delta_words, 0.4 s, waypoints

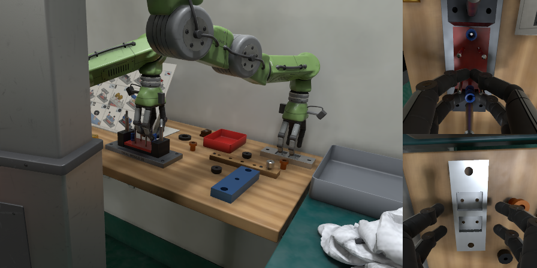R 314 339 946, 0 100 0, -53 0 -85, 70, tips 18 -43 147, 18 43 147, -18 43 147, -18 -43 146. L -139 313 910, 0 100 0, 52 0 86, 0, tips 18 6 146, 18 -7 146, -18 -13 147, -18 14 147. Base. Camera 388, 2 32 95, 100 -7 0

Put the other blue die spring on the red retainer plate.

R down 1t500500500i500500500m500500499r500500500 L down 14 tipaway 0t500498499i500504499m500507498r500494498 B499500500
